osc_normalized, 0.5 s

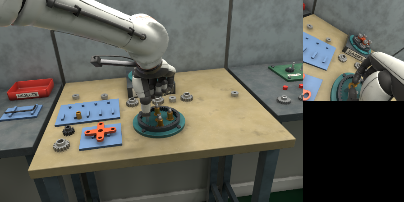R 605 -274 899, 4 0 -100, 99 -13 4, 5, tips 24 48 155, 26 84 156, 9 63 91, -14 60 81, -31 59 74. Base. Camera -70 -291 1289, 88 1 -47, -2 -100 -6

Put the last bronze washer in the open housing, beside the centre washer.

[0.000, -0.001, -0.075, 0.000, 0.000, 0.000, 1.00, 0.000, 0.000, 0.000, 0.000, 0.000, 0.000, 0.000, 0.000, 0.000, 0.000, 0.000, 0.000, 0.000, 0.000, 0.000, 0.000, 0.000, 0.000]
